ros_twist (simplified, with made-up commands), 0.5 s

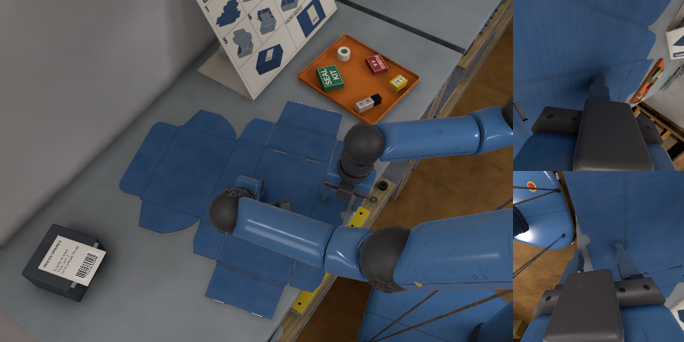R 392 -36 820, 9 0 -100, 100 4 9, 60. L 576 11 815, 4 -66 -75, 2 -75 66, 0. Base. Camera 323 530 1818, 23 -48 -85, -92 -38 -4

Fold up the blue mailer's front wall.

right_twist: {linear: {x: 0.027, y: 0.000, z: -0.017}, angular: {x: 0.00, y: 0.00, z: 0.00}}
right_gripper: {position: 0.060}
left_twist: {linear: {x: -0.005, y: -0.001, z: -0.002}, angular: {x: 0.00, y: 0.00, z: 0.00}}
left_gripper: {position: 0.000}
cmd_vel: {linear: {x: 0.000, y: 0.000}, angular: {z: 0.000}}
